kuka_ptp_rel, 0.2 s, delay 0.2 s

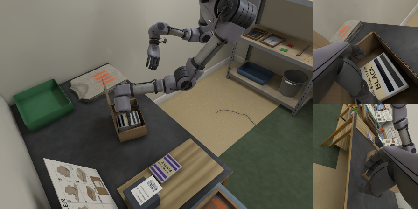R joints -14 10 127 52 -90 -86, 346 -174 172, 33 12 -94, -10 99 10, 26, tips 15 26 124, 22 67 125, 5 67 125, -13 67 122, -32 68 109. L joints 28 -4 60 34 -81 -82, 537 131 68, 0 -1 -100, -18 98 -1, 96, tips 15 18 120, 27 -111 121, 5 -112 122, -17 -112 119, -40 -105 101. Torso joints 612. Base. Camera 420 986 978, -5 -71 -70, -99 12 -6

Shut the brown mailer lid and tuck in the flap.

R: PTP_REL {A1 -0.14, A2 -0.22, A3 0.08, A4 -0.15, A5 -0.07, A6 -0.07}
R: GRIP(26.3)
L: PTP_REL {A1 -3.30, A2 3.29, A3 8.35, A4 3.07, A5 -4.80, A6 2.00}
L: GRIP(95.5)
L: SET_little({little_x -1.2, little_y -1.0, little_z -1.6})
